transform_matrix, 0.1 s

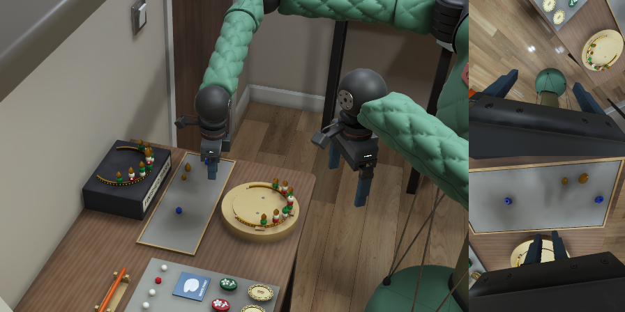R 776 -163 892, 0 0 -100, -40 -92 0, 21. L 608 206 1121, 0 0 -100, 0 -100 0, 110. Base. Camera 1145 1067 1948, -26 -74 -62, -95 31 3
right matrix: 0.915 -0.402 -0.004 0.776 -0.402 -0.915 0.003 -0.163 -0.005 -0.001 -1.000 0.892; gripper: 0.021
left matrix: 1.000 0.000 -0.001 0.608 0.000 -1.000 0.000 0.206 -0.001 0.000 -1.000 1.121; gripper: 0.110
base: 0.000 0.000 0.000

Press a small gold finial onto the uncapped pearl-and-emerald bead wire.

right matrix: 0.889 -0.457 0.003 0.803 -0.457 -0.889 0.003 -0.208 0.002 -0.004 -1.000 0.876
left matrix: 1.000 0.000 -0.002 0.608 0.000 -1.000 0.000 0.206 -0.002 0.000 -1.000 1.120
